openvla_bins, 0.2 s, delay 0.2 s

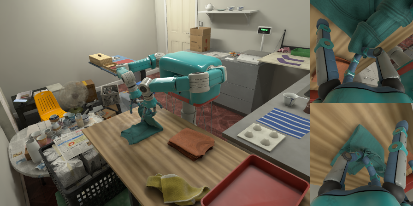R -95 22 1309, 32 83 45, 57 21 -79, 1, tips 0 -5 123, 84 0 118, 0 10 122, -75 0 122. L -15 65 1213, 15 75 65, -66 -42 63, 1, tips 0 8 123, 82 0 119, 0 -7 124, -75 0 122. Base. Camera 760, -7 -88 -46

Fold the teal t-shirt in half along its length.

118 142 126 130 132 123 0 128 128 128 128 128 128 128 128 128 128 128 128 118 142 126 133 130 123 0 128 128 128 128 128 128 128 128 128 128 128 128 128 128 128
